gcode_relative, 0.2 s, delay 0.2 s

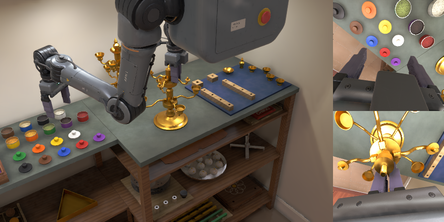R 301 -36 215, 1 0 -100, 47 -88 0, 11. L 460 400 170, 0 0 -100, 57 -82 0, 94. Base. Camera -722 682 898, 70 -45 -56, -56 -82 -3

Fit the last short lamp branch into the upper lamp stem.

T1 G91 G1 X0.0 Y0.0 Z0.0 A0.0 B0.0 C0.0 S21.0
